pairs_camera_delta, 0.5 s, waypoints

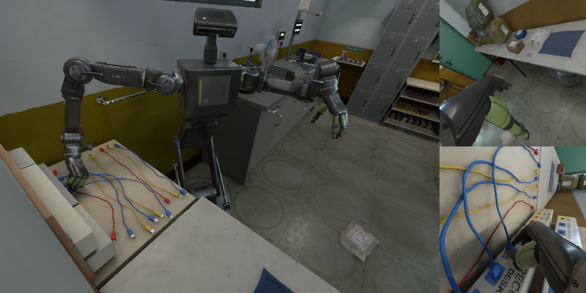R -637 184 850, -47 88 -4, 88 46 -13, 0, tips 20 39 122, 15 62 125, 7 46 62, -10 44 56, -22 42 51. L 415 -74 792, -9 80 59, -39 -58 72, 96, tips 15 12 123, 21 -106 124, 4 -106 125, -13 -107 122, -28 -104 102. Base. Camera 763, 9 -80 -59

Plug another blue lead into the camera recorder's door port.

R: position x=-2 y=+2 z=+0 rotation rx=-6.2 ry=+10.8 rz=+0.0 grip=-1 thumb thumb_x=-1 thumb_y=+27 thumb_z=-14 index index_x=+6 index_y=-32 index_z=-15 middle middle_x=+0 middle_y=+0 middle_z=+0 ring ring_x=+0 ring_y=+0 ring_z=+0 little little_x=+0 little_y=+0 little_z=+0 | L: position x=-2 y=+0 z=-1 rotation rx=+0.1 ry=+0.1 rz=+0.0 | base forward=+0 left=+0 turn_left=+0.0
